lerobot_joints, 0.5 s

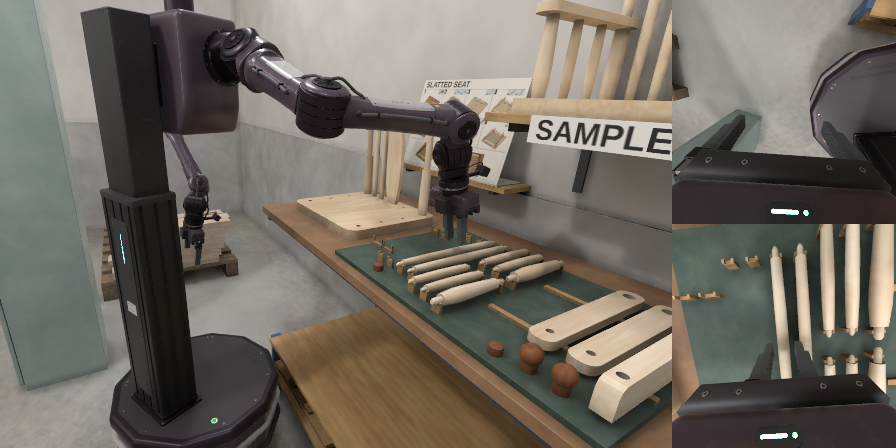R joints -41 64 47 74 -74 -17 76, 301 -685 848, 21 -9 -97, -42 -91 0, 29. L joints 44 43 -124 93 -34 -44 119, 188 268 575, -1 23 -97, -29 -93 -22, 110. Torso joints 741. Base. Camera -567 -951 1162, 77 55 -32, 59 -80 3
{"right_j1.pos": -40.7, "right_j2.pos": 63.5, "right_j3.pos": 46.9, "right_j4.pos": 74.2, "right_j5.pos": -73.7, "right_j6.pos": -16.9, "right_j7.pos": 75.6, "right_grip.pos": 27, "left_j1.pos": 44.2, "left_j2.pos": 42.7, "left_j3.pos": -123.7, "left_j4.pos": 92.9, "left_j5.pos": -33.8, "left_j6.pos": -44.1, "left_j7.pos": 118.9, "left_grip.pos": 100, "t1.pos": 740.7, "forward.pos": 0.0, "left.pos": 0.0, "turn_left.pos": 0.0}

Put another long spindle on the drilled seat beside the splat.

{"right_j1.pos": -39.5, "right_j2.pos": 63.2, "right_j3.pos": 43.5, "right_j4.pos": 73.6, "right_j5.pos": -71.3, "right_j6.pos": -16.8, "right_j7.pos": 75.2, "right_grip.pos": 27, "left_j1.pos": 44.2, "left_j2.pos": 42.7, "left_j3.pos": -123.7, "left_j4.pos": 92.9, "left_j5.pos": -33.9, "left_j6.pos": -44.1, "left_j7.pos": 118.9, "left_grip.pos": 100, "t1.pos": 740.6, "forward.pos": 0.0, "left.pos": 0.0, "turn_left.pos": 0.0}
